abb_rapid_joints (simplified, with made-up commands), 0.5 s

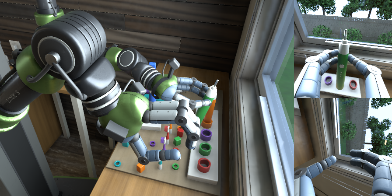R joints 10 -11 141 -1 -105 -3, 501 -299 341, 89 -15 -43, 43 -3 90, 29, tips 0 -24 129, 12 23 131, -12 23 131. L joints -29 -7 103 45 -23 51, 585 -34 252, 97 -9 -22, -10 -99 -3, 18, tips 0 18 145, 12 -17 146, -12 -17 146. Torso joints 763. Base. Camera 446 -545 623, -4 80 -60, 100 5 1
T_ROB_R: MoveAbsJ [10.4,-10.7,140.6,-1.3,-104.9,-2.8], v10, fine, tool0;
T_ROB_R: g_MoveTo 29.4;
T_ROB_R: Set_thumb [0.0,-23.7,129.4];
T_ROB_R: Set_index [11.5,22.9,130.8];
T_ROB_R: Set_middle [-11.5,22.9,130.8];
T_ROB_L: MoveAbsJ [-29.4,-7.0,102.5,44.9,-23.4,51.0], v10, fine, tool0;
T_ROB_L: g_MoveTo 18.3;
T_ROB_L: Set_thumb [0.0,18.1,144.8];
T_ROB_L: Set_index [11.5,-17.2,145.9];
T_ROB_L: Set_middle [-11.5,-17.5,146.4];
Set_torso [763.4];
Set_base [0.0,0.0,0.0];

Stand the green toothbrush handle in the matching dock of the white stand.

T_ROB_R: g_MoveTo 29.7;
T_ROB_R: Set_thumb [0.0,-23.6,129.6];
T_ROB_R: Set_index [11.5,22.7,131.1];
T_ROB_R: Set_middle [-11.5,22.7,131.1];
T_ROB_L: MoveAbsJ [-30.9,-4.8,90.4,95.0,-14.4,-4.2], v500, fine, tool0;
T_ROB_L: g_MoveTo 3.6;
T_ROB_L: Set_thumb [0.0,-2.6,135.2];
T_ROB_L: Set_index [11.5,-1.7,140.1];
T_ROB_L: Set_middle [-11.5,-1.4,140.2];
Set_base [0.1,0.0,0.0];
